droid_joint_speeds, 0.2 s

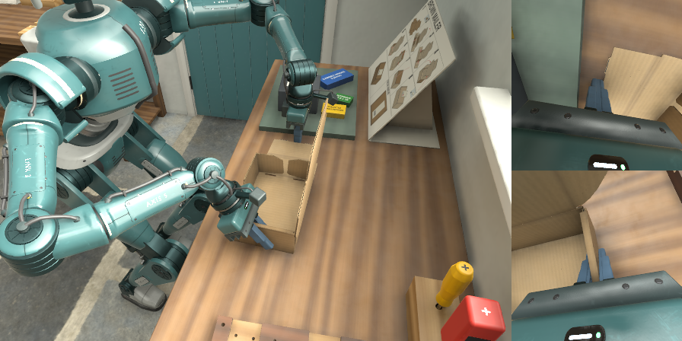R joints 70 55 -83 113 45 -67 63, 530 -223 774, 59 3 -81, 5 -100 0, 9. L joints 90 33 -101 91 -90 80 -119, 495 150 762, 0 1 -100, 6 -100 -1, 0. Torso joints 254. Base. Camera 688 -670 1430, -27 67 -69, 94 34 -4

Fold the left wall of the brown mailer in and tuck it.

[0.00, 0.00, 0.00, 0.00, 0.00, 0.00, 0.00, 1.00, 0.03, 0.03, 0.04, 0.03, 0.04, 0.02, 0.01, 1.00, 0.000, 0.000, 0.000, 0.00]
